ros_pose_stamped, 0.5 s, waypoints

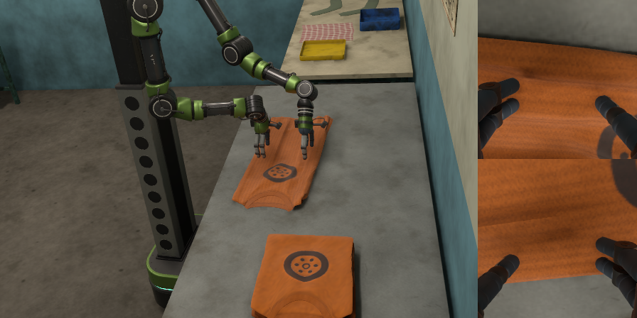R 383 -34 45, 0 0 -100, -5 -100 0, 80, tips 0 -49 145, 12 48 147, -12 48 147. L 558 -29 45, 0 0 -100, -1 -100 0, 79, tips 0 49 145, 12 -47 147, -12 -48 147. Base. Camera 930 -1916 1202, -28 81 -52, 96 26 -12
right_pose: {position: {x: 0.3830, y: -0.0336, z: 0.0451}, orientation: {x: 1.000, y: -0.023, z: -0.001, w: 0.002}}
right_gripper: {position: 0.0797}
right_thumb: {thumb_x: 0.0000, thumb_y: -0.0492, thumb_z: 0.1455}
right_index: {index_x: 0.0115, index_y: 0.0476, index_z: 0.1468}
right_middle: {middle_x: -0.0115, middle_y: 0.0477, middle_z: 0.1465}
left_pose: {position: {x: 0.5583, y: -0.0287, z: 0.0446}, orientation: {x: -1.000, y: 0.003, z: 0.001, w: 0.002}}
left_gripper: {position: 0.0792}
left_thumb: {thumb_x: 0.0000, thumb_y: 0.0489, thumb_z: 0.1455}
left_index: {index_x: 0.0115, index_y: -0.0471, index_z: 0.1468}
left_middle: {middle_x: -0.0115, middle_y: -0.0477, middle_z: 0.1465}
base: {forward: 0.0000, left: 0.0000, turn_left: 0.000}

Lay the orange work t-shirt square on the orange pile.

right_pose: {position: {x: 0.3837, y: -0.0289, z: 0.0204}, orientation: {x: 1.000, y: -0.014, z: -0.001, w: 0.002}}
right_gripper: {position: 0.0798}
right_thumb: {thumb_x: 0.0000, thumb_y: -0.0494, thumb_z: 0.1454}
right_index: {index_x: 0.0115, index_y: 0.0481, index_z: 0.1468}
right_middle: {middle_x: -0.0115, middle_y: 0.0483, middle_z: 0.1462}
left_pose: {position: {x: 0.5578, y: -0.0324, z: 0.0242}, orientation: {x: -1.000, y: 0.012, z: 0.001, w: 0.001}}
left_gripper: {position: 0.0791}
left_thumb: {thumb_x: 0.0000, thumb_y: 0.0486, thumb_z: 0.1455}
left_index: {index_x: 0.0115, index_y: -0.0475, index_z: 0.1466}
left_middle: {middle_x: -0.0115, middle_y: -0.0482, middle_z: 0.1461}
